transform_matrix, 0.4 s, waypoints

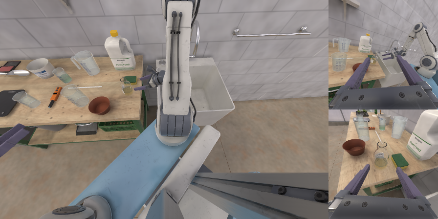R 647 -310 1016, 78 37 -50, 42 -91 -1, 80. L 585 146 1233, 28 -96 -7, -85 -29 44, 80. Camera 204 -50 1537, 33 -37 -87, -75 -66 0
right matrix: 0.460 0.420 0.782 0.647 0.205 -0.908 0.366 -0.310 0.864 -0.008 -0.504 1.016; gripper: 0.080
left matrix: 0.436 -0.854 0.284 0.585 0.063 -0.286 -0.956 0.146 0.898 0.435 -0.071 1.233; gripper: 0.080

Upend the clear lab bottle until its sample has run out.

right matrix: 0.501 0.432 0.750 0.665 0.236 -0.902 0.361 -0.294 0.833 -0.003 -0.554 0.987
left matrix: 0.436 -0.854 0.283 0.585 0.063 -0.285 -0.956 0.146 0.898 0.435 -0.070 1.233
